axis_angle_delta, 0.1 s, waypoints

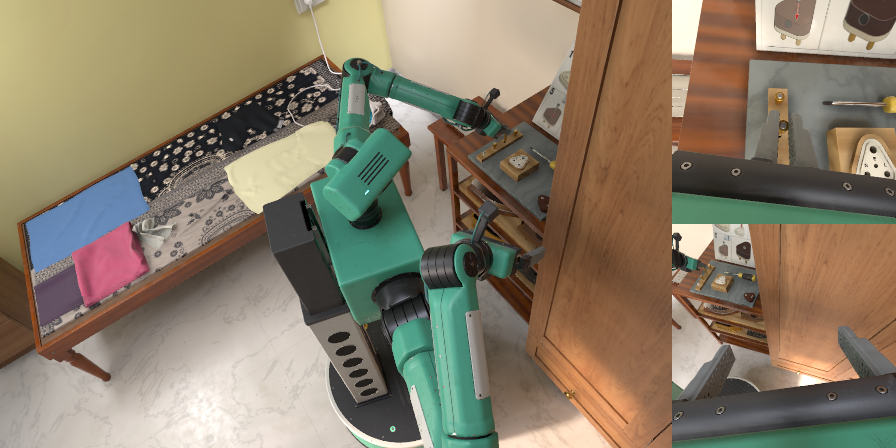R 284 -245 549, 68 39 -62, 61 -78 17, 110. L 611 443 92, 68 9 -73, 12 -99 0, 11. Base. Camera 25 -734 1391, -4 62 -78, 95 -23 -23

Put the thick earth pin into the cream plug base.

right position: 0.0 -0.1 0.0; rotation: -0.23 -0.54 -0.81 0.5
left position: -0.1 0.0 3.2; rotation: 0.62 0.78 0.01 0.7; gripper: 0.0
base: 0.0 0.0 0.0
